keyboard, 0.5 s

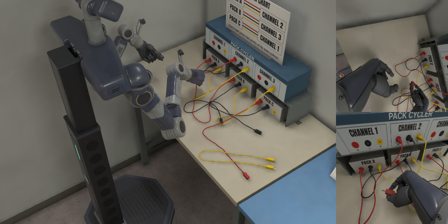R 61 1332 1653, -6 80 60, 100 7 1, 2, tips 15 34 124, 16 58 125, 7 44 70, -10 40 62, -21 40 56. L -116 1236 1717, 83 43 -35, 15 -78 -60, 13, tips 15 -27 124, 15 -67 125, 7 -44 74, -10 -40 66, -21 -39 60. Base. Camera 2266, -4 69 72, 100 6 0

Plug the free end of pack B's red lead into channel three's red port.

R> d47 r67 s84 i3 e18 j9 x2 thumb 2 10 -5 index 2 -10 -6 middle 0 0 -4 ring 0 0 -3 little -1 1 -4
